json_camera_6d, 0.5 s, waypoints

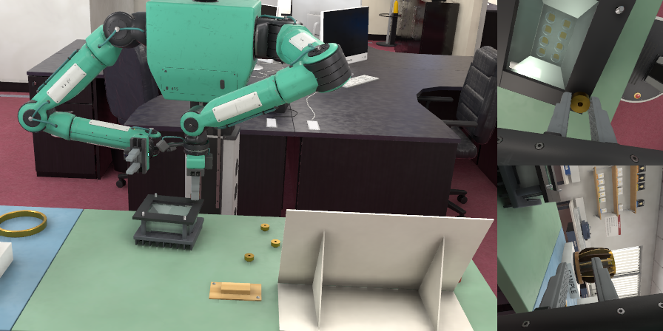R -349 -1 1881, -13 35 -93, 4 -93 -36, 30. L -147 77 1753, -5 93 36, -7 -36 93, 23. Base. Camera 805, 4 -93 -35
{"right": {"position": [-0.349, -0.001, 1.881], "rotation": [0.991, 0.081, -0.105, 0.039, -0.934, -0.355], "gripper": 0.030}, "left": {"position": [-0.147, 0.077, 1.753], "rotation": [-0.997, -0.020, -0.080, -0.068, -0.358, 0.931], "gripper": 0.023}, "base": [0.000, 0.000, 0.000]}

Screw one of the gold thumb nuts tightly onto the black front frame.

{"right": {"position": [-0.348, -0.001, 1.881], "rotation": [0.991, 0.082, -0.105, 0.040, -0.934, -0.355], "gripper": 0.030}, "left": {"position": [-0.145, 0.079, 1.754], "rotation": [-0.487, 0.294, -0.822, -0.872, -0.204, 0.444], "gripper": 0.038}, "base": [0.000, 0.000, 0.000]}
